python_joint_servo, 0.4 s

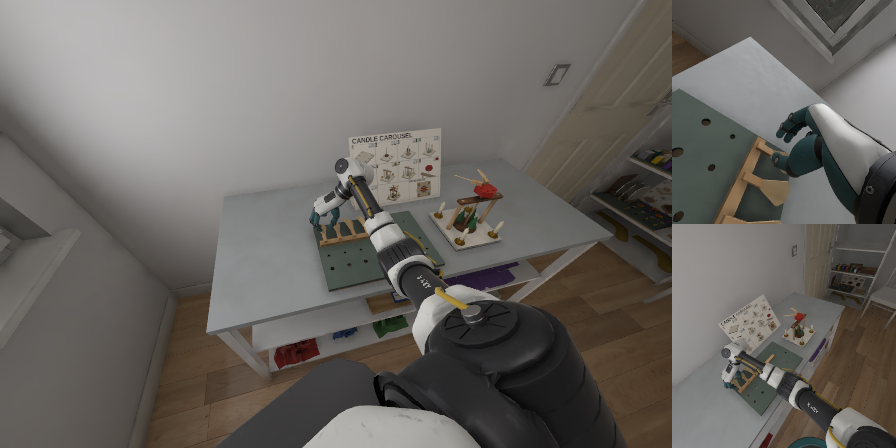R joints 38 30 69 64 -97 -70, 536 -352 97, 2 5 -100, 37 93 5, 23, tips 15 28 124, 24 66 125, 6 66 125, -10 40 66, -22 39 60. Torso joints 361. Base. Head -36 45. Camera 72 -52 683, 56 -41 -72, -59 -81 2
arm.servo_j([0.669, 0.515, 1.205, 1.116, -1.689, -1.222])
arm.gripper.move(0.023)
arm.move_thumb(0.015, 0.028, 0.124)
arm.move_index(0.024, 0.066, 0.125)
arm.move_middle(0.006, 0.066, 0.125)
arm.move_ring(-0.010, 0.040, 0.066)
arm.move_little(-0.022, 0.039, 0.060)
torso.move(0.361)
base.move(0.000, 0.000, 0.000)
head.move(-0.626, 0.779)

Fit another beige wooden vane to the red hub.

arm.servo_j([0.652, 0.484, 1.150, 1.083, -1.636, -1.276])
arm.move_little(-0.021, 0.039, 0.060)
